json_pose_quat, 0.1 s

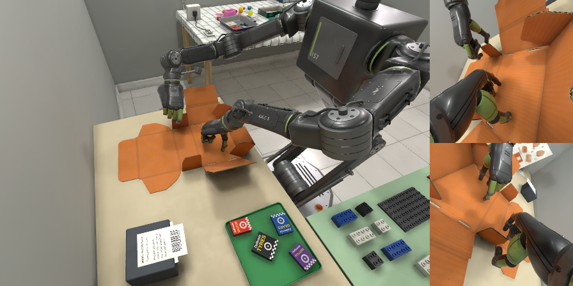R 603 -140 831, 17 -1 -98, 8 100 0, 26, tips 17 18 106, 17 76 108, 6 44 74, -10 40 66, -21 39 59. L 496 7 796, 9 6 -99, -66 75 -1, 47, tips 12 -4 123, 15 -89 125, 6 -44 75, -10 -40 66, -21 -39 60. Base. Camera 683 554 1415, -23 -65 -73, -94 33 1
{"right": {"position": [0.603, -0.140, 0.831], "rotation": [0.088, 0.041, 0.995, -0.003], "gripper": 0.026, "thumb": [0.017, 0.018, 0.106], "index": [0.017, 0.076, 0.108], "middle": [0.006, 0.044, 0.074], "ring": [-0.010, 0.040, 0.066], "little": [-0.021, 0.039, 0.059]}, "left": {"position": [0.496, 0.007, 0.796], "rotation": [0.051, -0.351, 0.935, 0.014], "gripper": 0.047, "thumb": [0.012, -0.004, 0.123], "index": [0.015, -0.089, 0.125], "middle": [0.006, -0.044, 0.075], "ring": [-0.010, -0.040, 0.066], "little": [-0.021, -0.039, 0.060]}, "base": [0.000, 0.000, 0.000]}

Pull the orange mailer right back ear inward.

{"right": {"position": [0.603, -0.141, 0.830], "rotation": [0.087, 0.041, 0.995, -0.003], "index": [0.017, 0.075, 0.108], "little": [-0.021, 0.039, 0.060]}, "left": {"position": [0.495, 0.011, 0.780], "rotation": [0.049, -0.352, 0.934, 0.019], "gripper": 0.032, "thumb": [0.014, -0.016, 0.123], "index": [0.015, -0.084, 0.125]}}
